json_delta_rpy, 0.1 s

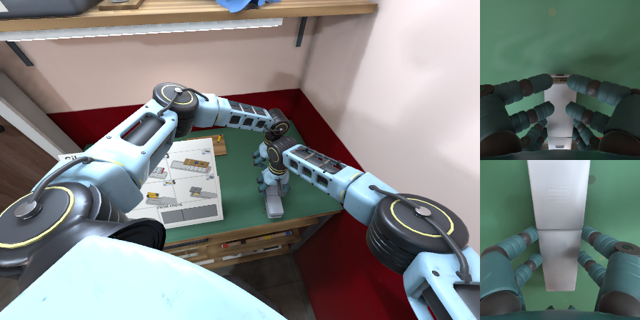R 471 115 39, 0 0 -100, -58 82 0, 42, tips 18 -29 131, 19 29 131, -19 29 131, -19 -29 131. L 556 174 56, 0 0 -100, 57 -82 0, 13, tips 19 14 109, 19 -15 109, -19 -14 109, -19 14 109. Base. Head 31 50. Camera 120 41 630, 54 33 -77, 52 -85 0

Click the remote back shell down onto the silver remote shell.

{"right": {"position": {"x": -0.2, "y": 0.2, "z": -2.6}, "rotation": {"roll": 0.0, "pitch": 0.0, "yaw": 0.2}, "grip": 0.24}}
